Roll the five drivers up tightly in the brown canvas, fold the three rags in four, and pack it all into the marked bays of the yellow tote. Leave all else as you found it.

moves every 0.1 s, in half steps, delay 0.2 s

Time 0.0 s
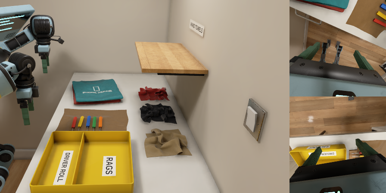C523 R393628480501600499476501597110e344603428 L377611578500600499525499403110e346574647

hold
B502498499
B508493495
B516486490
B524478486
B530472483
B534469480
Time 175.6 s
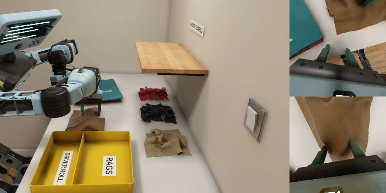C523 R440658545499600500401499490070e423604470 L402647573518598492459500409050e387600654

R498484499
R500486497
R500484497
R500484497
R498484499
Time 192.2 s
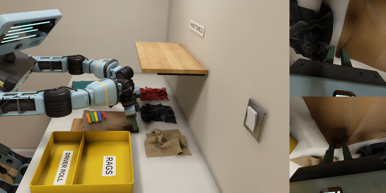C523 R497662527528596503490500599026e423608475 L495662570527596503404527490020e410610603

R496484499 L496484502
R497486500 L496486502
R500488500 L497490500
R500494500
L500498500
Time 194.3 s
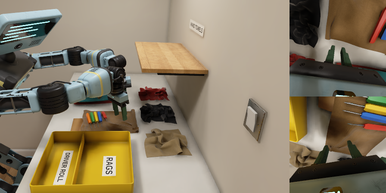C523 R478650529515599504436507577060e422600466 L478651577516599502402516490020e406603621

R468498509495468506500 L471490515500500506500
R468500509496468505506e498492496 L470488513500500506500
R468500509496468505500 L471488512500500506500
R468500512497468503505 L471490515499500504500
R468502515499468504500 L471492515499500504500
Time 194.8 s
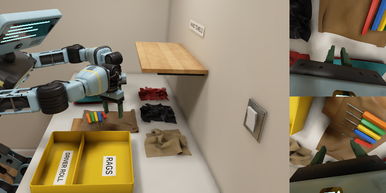C523 R470649531510600501416507553078e422599465 L469648581511599501401511490020e404602628

R468502515499466504505 L471490515499500504500
R469504518497466503500e499504502 L473490513500500506500e489488522
R467504519497468503505e500502506 L471490515
R467502522499468504500e501500508 L471490515499500504500
R469502520499468504505e501500508 L471490515499500504500
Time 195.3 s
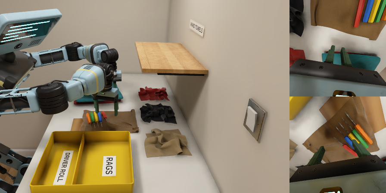C523 R461650535506600502403505524088e422599465 L462645585507600501401507490020e400600635

R467506522499466504500e502504513 L471492515500500506500
R469508523499466504506e502506515 L473490513
R468508525497468503500e501502517 L473490513499500504500
R468508525497468503500 L473490513499500504500
R474508520500474503500 L477494511
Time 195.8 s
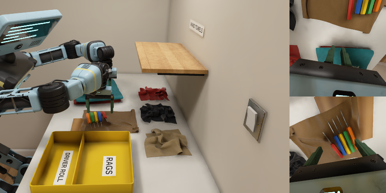C523 R452651540502600501400502493104e422600468 L454642588503600500401503490020e397599641

R484506515500482503500 L483496507500500503500
R492504506 L492498503
R497502503500498500503
hold
R500500500 L500500500
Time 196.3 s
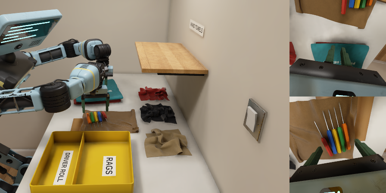C523 R446653545499600500404499473104e423601472 L448641591501600500401501490020e394598645

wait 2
R501502498
R504506498
R507508498500500500503
R507510498
R504510498
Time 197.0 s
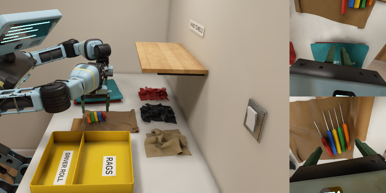C523 R447653545500600500404500473107e423601471 L448641591500600500401500490020e394599645

R504512498
R504510498
R504510498
R501510498
R500512500
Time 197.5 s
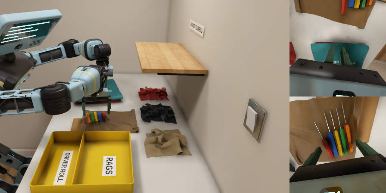C523 R448656544499600500404499473110e423603471 L448641591500600500401500490020e394599645

R500512500500498500500
R500512500
R500512500
R500512500
R500510500
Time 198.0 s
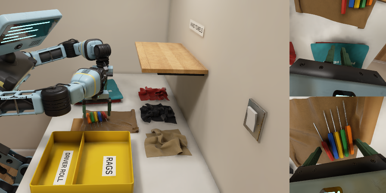C523 R448659544499600500404500472110e423605471 L448641591500600500401500490020e394599645

R500510500
R500510500
hold
hold
hold
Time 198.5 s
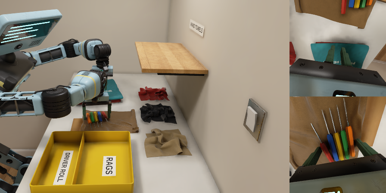C523 R448662544500600500404500472110e423607471 L448641591500600500401500490020e394599645

R500500500500500500497
R500500500500502500496
R497500500
R497500500498500499497
R497500500
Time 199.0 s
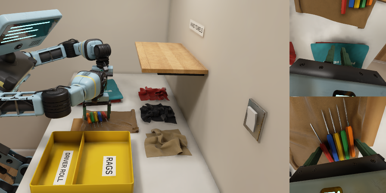C523 R448662544500600500404500473106e423607471 L448641591500600500401500490020e394599645

R497500500500500500497
hold
R500500500500500500497
hold
hold
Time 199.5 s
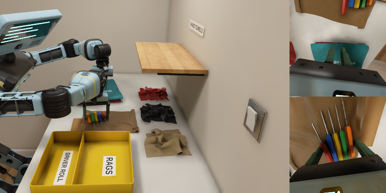C523 R447662544500600500404500473097e423606471 L448641591500600500401500490020e394599645

hold
R500500500500500500497
hold
R500500500500500500497
hold
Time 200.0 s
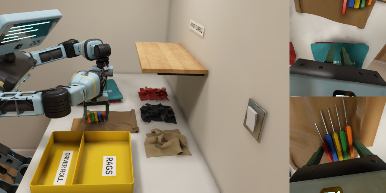C523 R447662544500600499404500473094e423606471 L448641591500600500401500490020e394599645

R500500500500500500497
hold
R500500500500500500497
hold
hold
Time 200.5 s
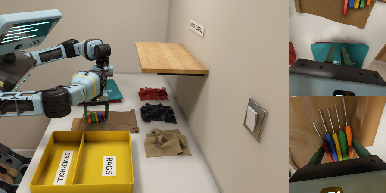C523 R447662544500600499404500473088e423606471 L448641591500600500401500490020e394599645

R500500500500500500496
hold
hold
hold
R500500500500500500509
hold
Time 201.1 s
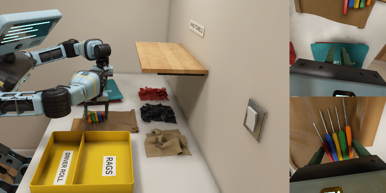C523 R447662544500600499404500473087e423606471 L448641591500600500401500490020e394599645

hold
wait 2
R498500499502502501500
R498498499502504501500
R500498497502506501500
R500498497500506500500
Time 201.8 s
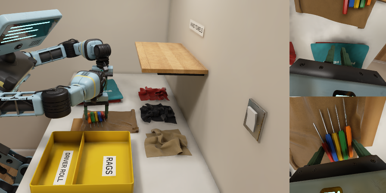C523 R447662544500600500404500474088e423606471 L448641591500600500401500490020e394599645

R498500499500508500500e498492496
R498500499500508500500
R498500499500508500500
R498500499500508500500
R498500499500508500500
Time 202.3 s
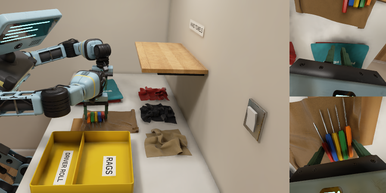C523 R447662544500600500402500480088e423605470 L448641591500600500401500490020e394598645

R498500499500508500500
R498500499500508500500
R498500499500508500500
R498502499
R500504500500502500500
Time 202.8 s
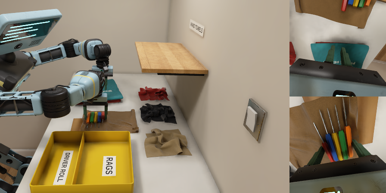C523 R447662543500600500401500488088e423605470 L448641591500600500401500490020e394598645

hold
hold
hold
hold
R499498502
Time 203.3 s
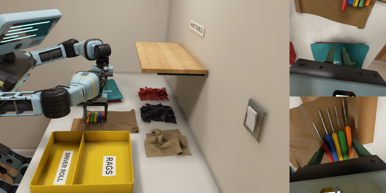C523 R447662543500600500401500490088e423606469 L448641591500600500401500490020e394598645

hold
R499496504
R499496507499502502500
R499498510
R501500508500500500500
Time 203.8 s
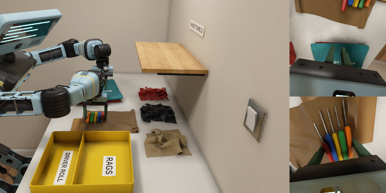C523 R446662544500600500401500490088e423606470 L448641591500600500401500490020e394598645

R499502507
R499502507
R500502506
R500504503
hold
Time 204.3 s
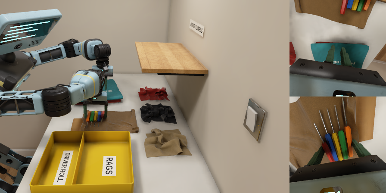C523 R446662546500600500400500490088e423606472 L448641591500600500401500490020e394598645

hold
hold
R499500502500500500510
R500500500500500500506
R500500500
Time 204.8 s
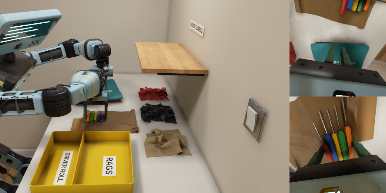C523 R446662546500600500400500490088e423606473 L448641591500600500401500490020e394598645

hold
hold
hold
R500484500
R501466498500500500491
